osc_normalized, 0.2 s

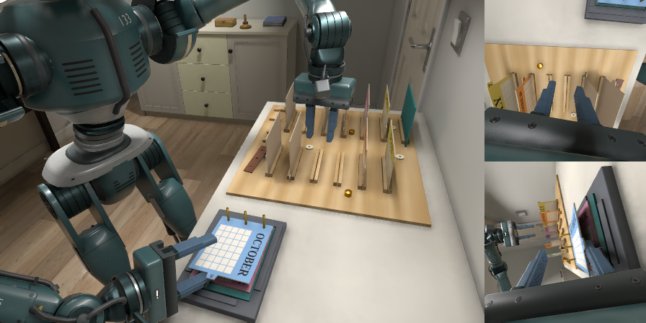R 468 -107 72, 20 96 -21, 9 -23 -97, 62. L 495 225 166, 0 -1 -100, -98 -19 0, 32. Base. Camera 768 -346 521, -54 62 -56, 78 63 -6

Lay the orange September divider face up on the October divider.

[0.000, 0.000, 0.000, 0.000, 0.000, 0.000, -0.18, 0.091, 0.327, -0.005, -0.009, 0.000, 0.122, 0.41, 0.000, 0.000, 0.000]
